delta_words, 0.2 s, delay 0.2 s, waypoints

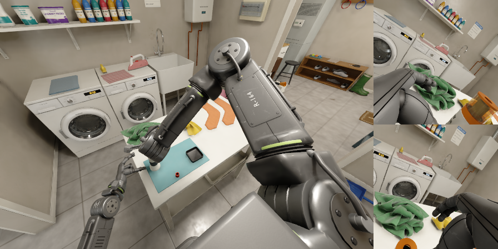R -151 437 364, -26 93 26, -3 -28 96, 60, tips 13 3 105, 20 75 105, 5 75 105, -8 34 55, -18 32 50. L -225 543 325, 69 21 70, 71 0 -70, 81, tips 13 11 103, 20 -89 104, 5 -89 105, -9 -34 55, -18 -33 50. Base. Head -33 43. Camera 663, 0 69 73, 100 0 0

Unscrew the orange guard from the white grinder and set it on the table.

R left 10 down 20 tipnear 12 cw 23 tipright 3 close 12t500504500i500497500m500497500r500500501l500501500 L right 30 down 30 away 10 close 22t500485502i500516501m500515500r500500500l500501500 B500500500 E501500
